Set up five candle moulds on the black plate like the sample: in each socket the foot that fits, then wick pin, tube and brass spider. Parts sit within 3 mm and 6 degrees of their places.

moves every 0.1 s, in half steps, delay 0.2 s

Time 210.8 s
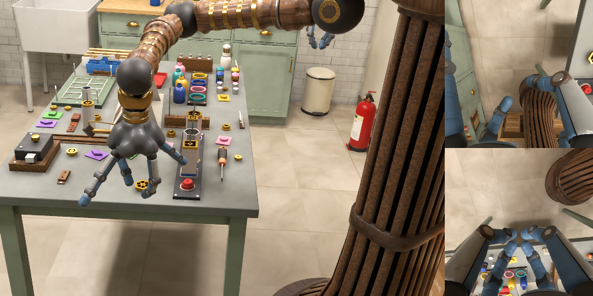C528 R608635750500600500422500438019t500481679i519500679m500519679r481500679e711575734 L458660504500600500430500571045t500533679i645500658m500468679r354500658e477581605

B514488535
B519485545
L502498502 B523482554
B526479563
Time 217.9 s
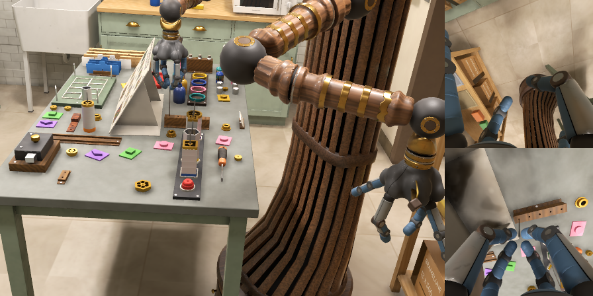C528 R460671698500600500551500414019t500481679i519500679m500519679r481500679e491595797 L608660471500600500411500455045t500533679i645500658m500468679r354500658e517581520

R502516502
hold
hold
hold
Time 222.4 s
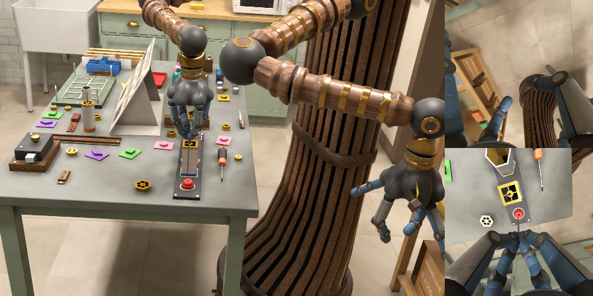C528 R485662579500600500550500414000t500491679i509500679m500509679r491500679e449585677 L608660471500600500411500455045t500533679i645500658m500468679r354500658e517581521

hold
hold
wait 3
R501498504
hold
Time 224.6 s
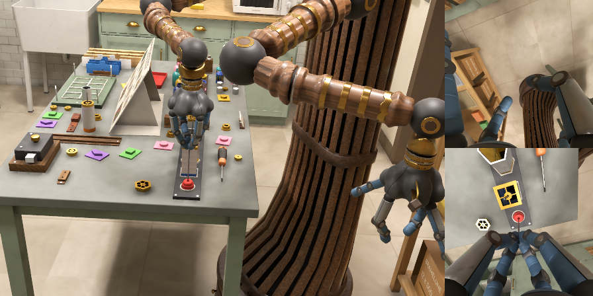C528 R485669579500600500550500414000t500491679i509500679m500509679r491500679e450589677 L608660471500600500411500455045t500533679i645500658m500468679r354500658e517581521

R503508504
hold
hold
hold
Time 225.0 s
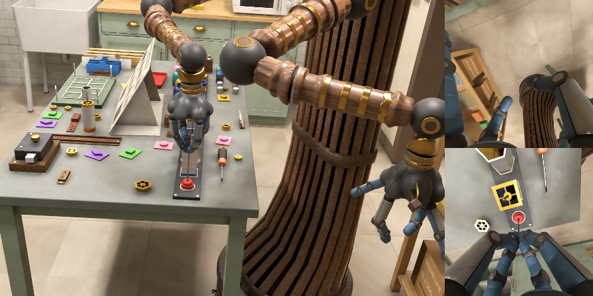C528 R486671579500600500550500413000t500491679i509500679m500509679r491500679e451591678 L608660471500600500411500455045t500533679i645500658m500468679r354500658e517581520

Rt500507496i488500493m500489494r511500494
Rt500499500i499500500m500499500r501500500
Ri501500500m500501500r499500500
R501494504t500499500i501500500m500501500r499500500
R501476504t500499499i502500499m500502499r498500499
R498454502t500498499i502500499m500502499r498500499e495474491
R490434501t500491500i509500499m500510499r491500499e489458494
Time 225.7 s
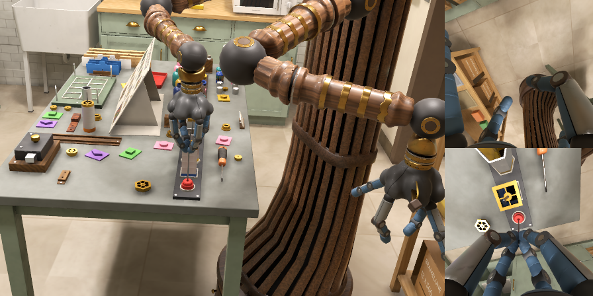C528 R485669579500600500550500414003t500489679i511500680m500511680r489500680e450590678 L608660471500600500411500455045t500533679i645500658m500468679r354500658e517581521

R476428504500502502500t500486500i513500499m500514499r486500499
R456456505t500483500i517500500m500517500r483500500
R440494505502504500500t500483500i518500500m500518500r482500500
R428532507t500483501i519500501m500518501r482500501
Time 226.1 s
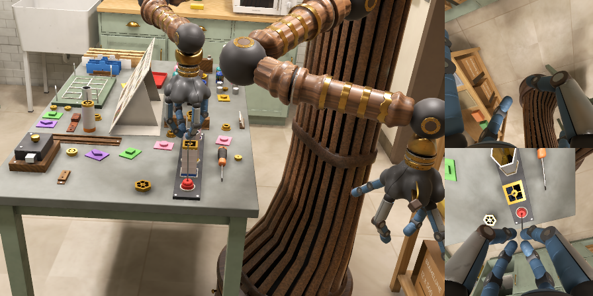C528 R480657579499600500549500413028t500475678i523500678m500523678r477500678e448582679 L608660471500600500411500455045t500533679i645500658m500468679r354500658e517581520

R426556505500504500500t500489500r487500500e502522514
R428572505498504500500e505526507
R434576506498504500500m500503500
R442582505498504502500
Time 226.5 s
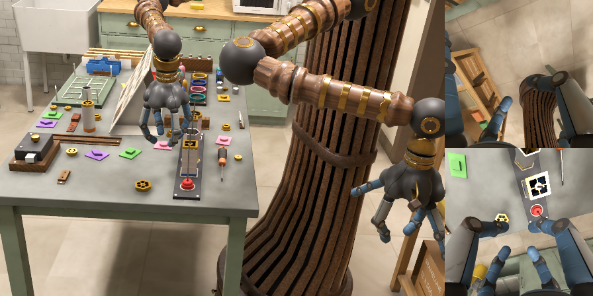C528 R462670579501600501546500411062t500459679i541500679m500540679r460500678e448586682 L608660471500600500411500455045t500533679i645500658m500468679r354500658e517581520

R448588504498504502500m500501500
R460592504e517540489
R470592504e518538485
R484578504e518534485
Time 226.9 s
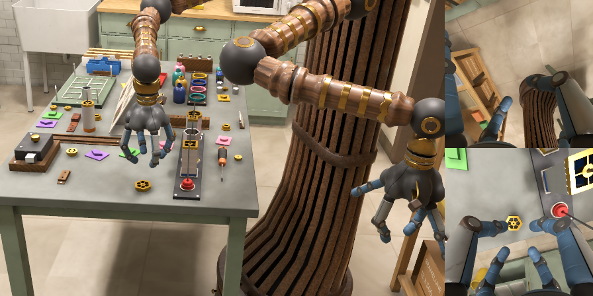C528 R452687580501600501545500410063t500459678i541500679m500541679r459500678e451595682 L608660471500600500411500455045t500533679i645500658m500468679r354500658e517581520

R497556505498502502500
R501528504
R503508504
hold
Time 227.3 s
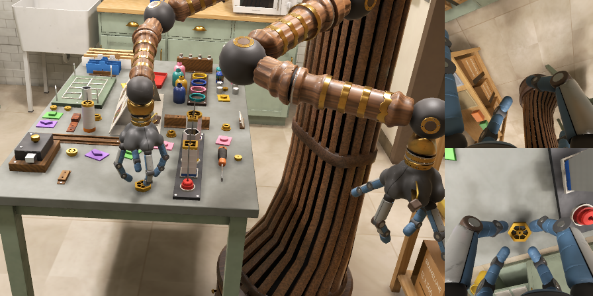C528 R450700580500600501544500410063t500459678i541500679m500541679r459500678e453600681 L608660471500600500411500455045t500533679i645500658m500468679r354500658e517581520

R502498502
hold
hold
R502498502
hold
R502498502
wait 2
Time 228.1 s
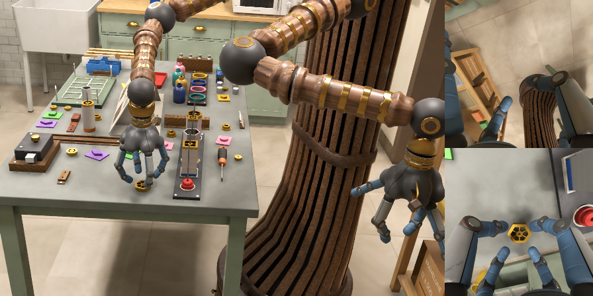C528 R450700580500600500544500410063t500459678i541500679m500541679r459500678e453600681 L608660471500600500411500455045t500533679i645500658m500468679r354500658e517581520

R500508502
R500518502500498500500
R502524502
R500526502
R501522504
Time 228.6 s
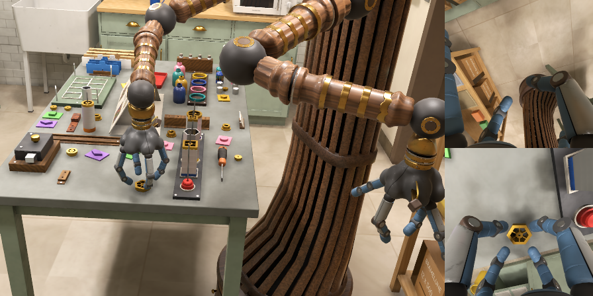C528 R450703579500600500545500410063t500459678i541500679m500541679r459500678e455602680 L608660471500600500411500455045t500533679i645500658m500468679r354500658e517581520

R503514504
hold
hold
hold
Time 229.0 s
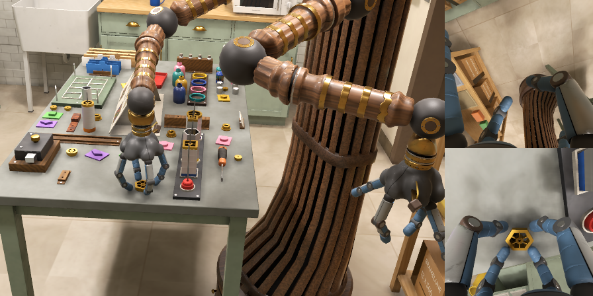C528 R450707580500600500545500410063t500459678i541500679m500541679r459500678e456604679 L608660471500600500411500455045t500533679i645500658m500468679r354500658e517581520

Rt500505501i494500500m500494500r505500501
Rt500510501i488500500m500489500r510500501
Rt500512500i488500500m500488500r512500500
Rt500504498i494500498m500495498r505500498
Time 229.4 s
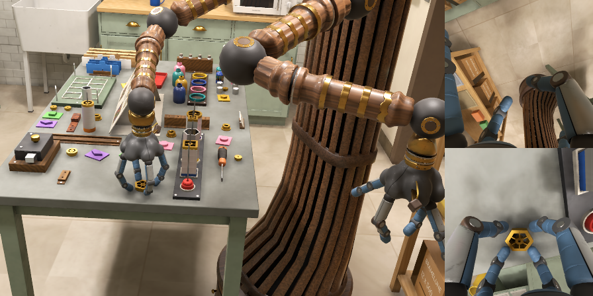C528 R450707580500600500545500410050t500466680i535500680m500535679r465500680e456604679 L608660471500600500411500455045t500533679i645500658m500468679r354500658e517581520

Rt500505496i490500495m500490495r509500495
Rt500510494i483500491m500483491r517500491
Rt500513494i480500490m500480490r519500490
Rm500481491r518501491
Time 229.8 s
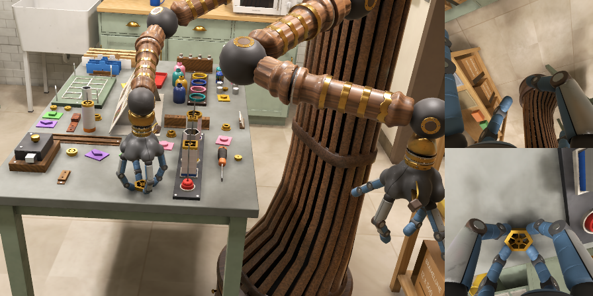C528 R450707580500600500544500410046t500467678i533500679m500533678r467499678e456604679 L608660471500600500411500455045t500533679i645500658m500468679r354500658e517581520

R502486502
R503466504m500482492
R503440508e483470507
R510416513500498500500e476458514
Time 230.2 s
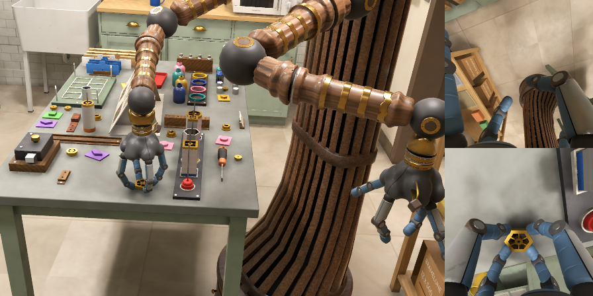C528 R450704579500600500544500410045t500467678i532500678m500532678r467499678e455603680 L608660471500600500411500455045t500533679i645500658m500468679r354500658e517581520

R517404522500494500500e475456522
R527404530500492500500e476456530
R534410539502492498500
R540418549502490498500
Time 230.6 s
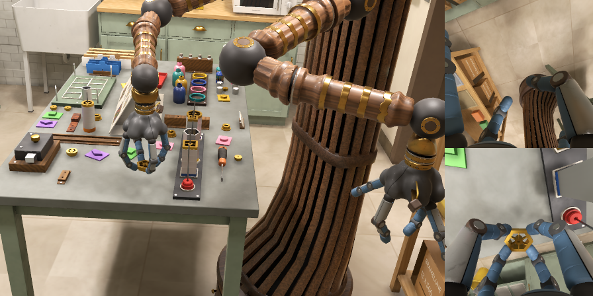C528 R453685583499600500548500412045t500467678i532500678m500532678r467499678e449593687 L608660471500600500411500455045t500533679i645500658m500468679r354500658e517581520

R547426556502488498500
R554432561502486498500e485470545
R556440564502486500500e487470545
R559448568502486500500e490478544
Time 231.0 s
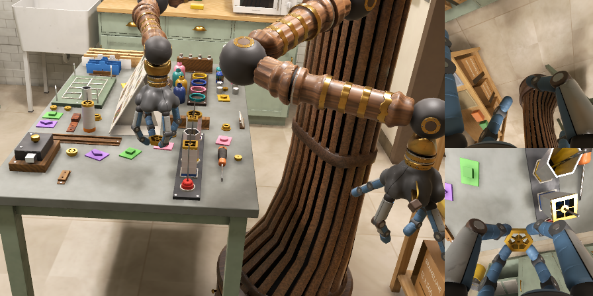C528 R464667596499600500556500417045t500467678i532500678m500532678r467499678e445587697 L608660471500600500411500455045t500533679i645500658m500468679r354500658e517581520

R561454572502484498500i481498491m499482492r517502493e493482548
R564458573502484498500e493482550
R562468574502484498500e497486545
R559484570502484498500e500496540
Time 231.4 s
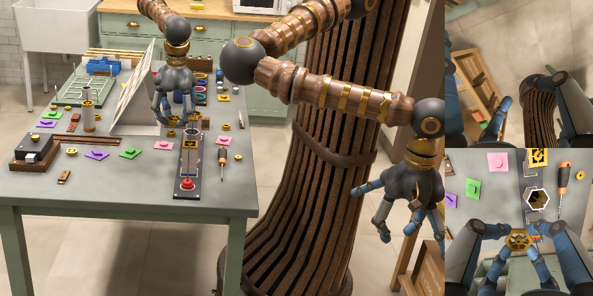C528 R475658610499600500564500423045t500467678i532500678m500532678r467499678e443582709 L608660471500600500411500455045t500533679i645500658m500468679r354500658e517581520

R547506554502488498500e503506530
R529530532502492498500
R515532516
hold
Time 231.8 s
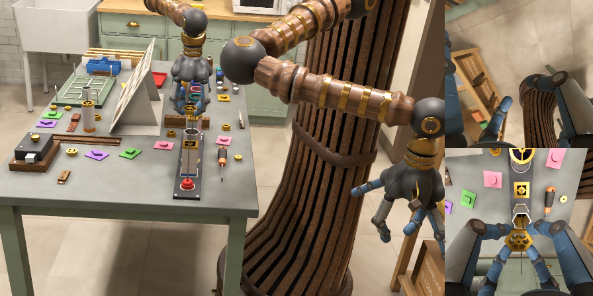C528 R485659621500600500571500429045t500467678i532500678m500532678r467499678e443583716 L608660471500600500411500455045t500533679i645500658m500468679r354500658e517581520

hold
hold
R503498504
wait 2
R501500504
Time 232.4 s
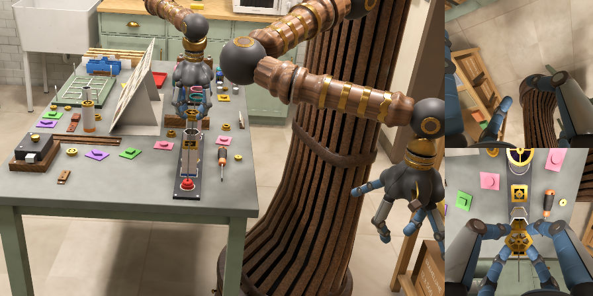C528 R485662622500600500571500430045t500467678i532500678m500532678r467499678e443584716 L608660471500600500411500455045t500533679i645500658m500468679r354500658e517581520

hold
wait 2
R506500497
R509504493
R507508495
